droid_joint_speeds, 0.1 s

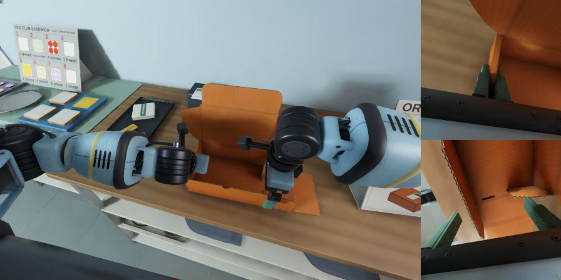R joints 109 29 -90 112 78 -89 -5, 448 -84 79, 14 -1 -99, 99 -3 14, 110. L joints 95 39 -93 123 28 -83 87, 514 135 46, 68 0 -73, -2 -100 -1, 8. Torso joints 438. Base. Camera 171 16 492, 69 14 -71, 20 -98 0

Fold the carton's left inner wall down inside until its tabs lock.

[0.00, 0.00, 0.00, 0.00, 0.00, 0.00, 0.00, 0.00, 0.02, 0.01, 0.02, 0.02, 0.03, -0.02, -0.01, 0.96, 0.000, 0.000, 0.000, 0.00]
